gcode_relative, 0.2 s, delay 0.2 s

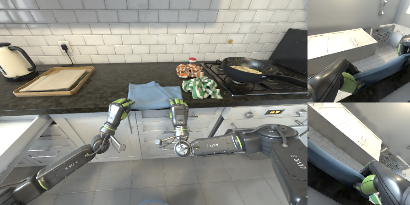R 531 -91 936, 99 7 -13, 13 2 99, 2, tips 16 36 125, 22 54 127, 4 52 127, -13 48 122, -27 49 109. L 520 112 937, 86 -49 -13, -12 7 -99, 2, tips 16 -35 125, 22 -53 126, 1 -49 127, -13 -48 122, -28 -49 109. Base. Head 0 40. Camera 107 1 1292, 76 0 -65, 0 -100 0

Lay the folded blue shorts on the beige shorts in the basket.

T1 G91 G1 X-0.6 Y-0.7 Z19.4 A0.0 B0.0 C0.0 S0.0
T2 G91 G1 X-0.6 Y-0.8 Z18.7 A0.0 B0.0 C0.0 S0.0
